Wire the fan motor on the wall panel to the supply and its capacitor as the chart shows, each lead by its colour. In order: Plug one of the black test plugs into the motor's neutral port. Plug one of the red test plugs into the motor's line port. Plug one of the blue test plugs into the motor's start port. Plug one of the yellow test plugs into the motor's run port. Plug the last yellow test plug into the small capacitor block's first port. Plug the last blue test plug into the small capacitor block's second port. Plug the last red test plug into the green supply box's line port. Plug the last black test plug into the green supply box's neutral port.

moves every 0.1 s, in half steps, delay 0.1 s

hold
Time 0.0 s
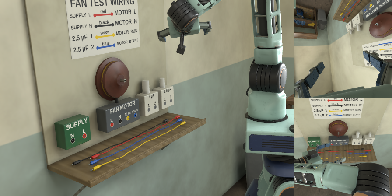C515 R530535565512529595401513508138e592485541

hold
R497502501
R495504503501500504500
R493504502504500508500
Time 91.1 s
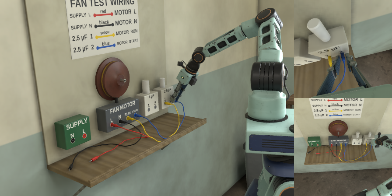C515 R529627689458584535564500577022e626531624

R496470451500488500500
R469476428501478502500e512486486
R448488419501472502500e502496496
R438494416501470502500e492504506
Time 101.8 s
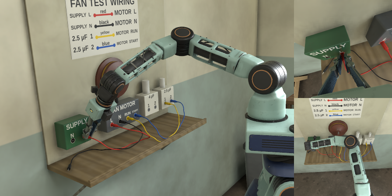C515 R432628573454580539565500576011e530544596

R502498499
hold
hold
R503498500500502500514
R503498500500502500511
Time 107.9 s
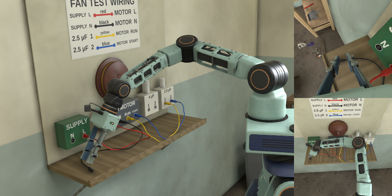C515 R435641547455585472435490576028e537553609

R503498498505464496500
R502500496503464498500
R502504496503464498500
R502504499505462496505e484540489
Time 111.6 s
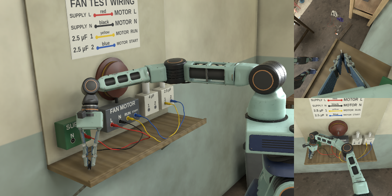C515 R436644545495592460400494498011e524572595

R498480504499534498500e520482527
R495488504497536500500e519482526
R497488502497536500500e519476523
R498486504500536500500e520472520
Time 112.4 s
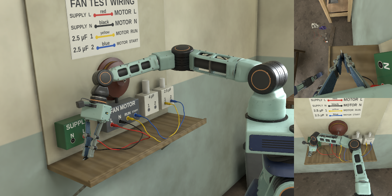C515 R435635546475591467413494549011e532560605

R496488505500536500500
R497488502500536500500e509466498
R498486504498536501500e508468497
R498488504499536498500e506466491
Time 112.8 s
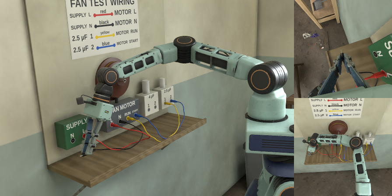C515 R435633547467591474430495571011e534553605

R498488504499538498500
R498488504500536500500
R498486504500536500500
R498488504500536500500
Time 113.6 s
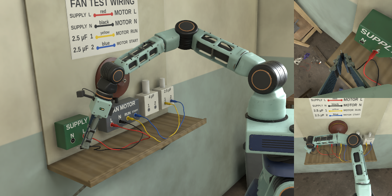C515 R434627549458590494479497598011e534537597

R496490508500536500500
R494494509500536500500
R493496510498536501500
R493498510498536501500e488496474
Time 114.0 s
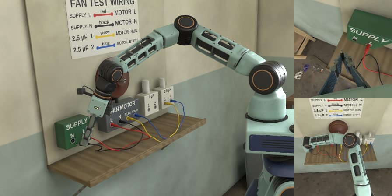C515 R433625550458591505507498600011e533533590

R493498510500538500500e485500473
R493500510500536500500
R491498512500536500500
R493498510500536500500
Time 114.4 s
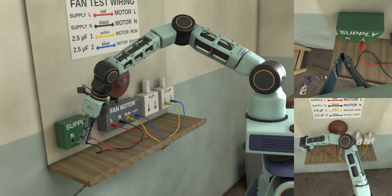C515 R431625553461591516534499594011e530532584

R493498510500536500500
R491502514500534500500
R485506516498530501500
R481514519498518501500e485526493
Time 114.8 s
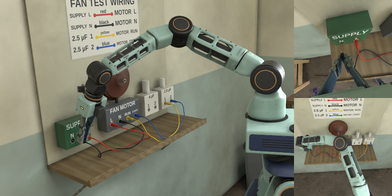C515 R429625556466591525559499581011e526533577

R481516519
R488510514
hold
R500500500
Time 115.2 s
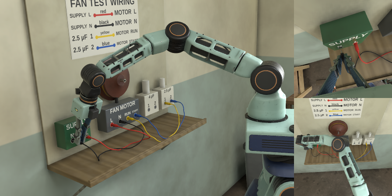C515 R426627559468591527565500576011e524538577

hold
R498500501
R497500502
R496500505499502498500
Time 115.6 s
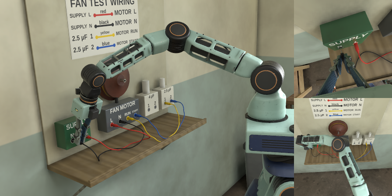C515 R426627559468591527565500576011e524538577

R495500506
R492500506
R492502506
R492502509
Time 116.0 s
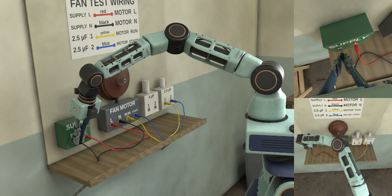C515 R424627561469591527566500575011e523539576

R492500509
R492500509
R490500510
R488500511
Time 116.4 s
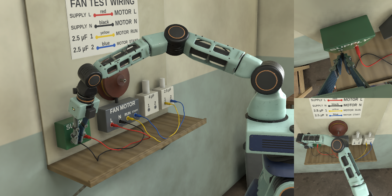C515 R423627562469591527566500576011e522540576

R487500512
R485500513
R482502516
R482502516
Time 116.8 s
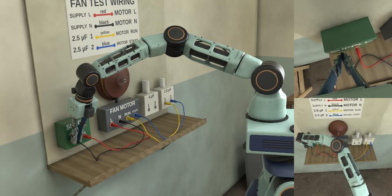C515 R422627563470592526566500575011e522542576

R481500519
R498504501500500500500
R498502501502500503500
hold
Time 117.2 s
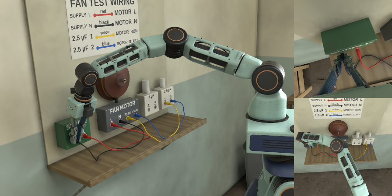C515 R421627563471592526565500576011e521542575

hold
hold
hold
R500500503500502503500
R503500500
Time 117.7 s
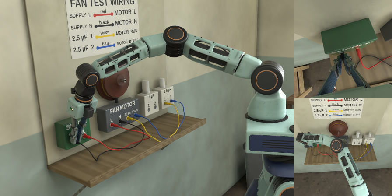C515 R421627563470591527565500576011e521542575

hold
hold
hold
R503500500502500499515
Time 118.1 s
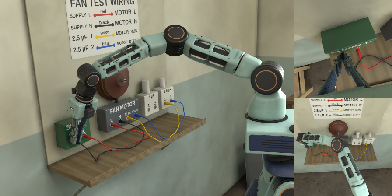C515 R422628563468591526566501575011e522541576

R503500500502500499511
hold
hold
R504492495
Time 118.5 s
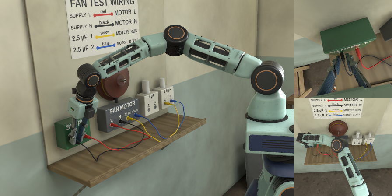C515 R422628563469591527566500576022e522541576

R513482488
R529468481
R547454476
R559444476
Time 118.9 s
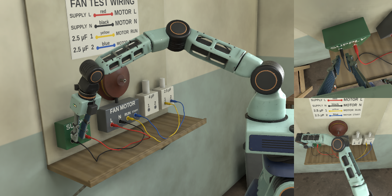C515 R426622560469591527565500576022e524536576

R567442480e546438516
R571444485500502500526e550440518
R576448491e555438514
R578450495500500497540e558440512
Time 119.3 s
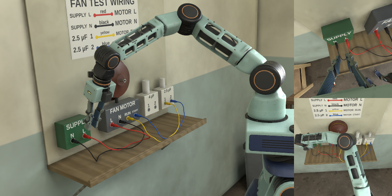C515 R441610556468591527566501575025e534522579

R576452496500500497540e560444508
R564458495499500498538
R545470497
R527484500
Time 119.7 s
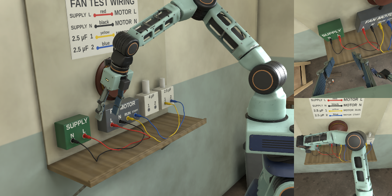C515 R457600554467591527565501576078e548509581

R510494500
hold
hold
hold
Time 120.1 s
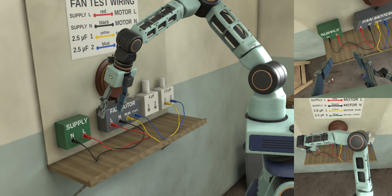C515 R459599554468591527566501575080e551507580

hold
hold
hold
hold
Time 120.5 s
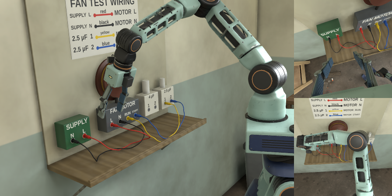C515 R459599554468591527566501575080e551507580

hold
hold
hold
hold
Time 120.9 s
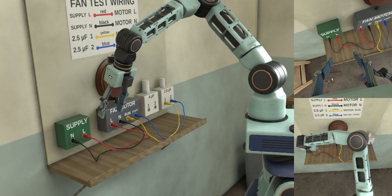C515 R459599554468591527566501575080e551507580

done
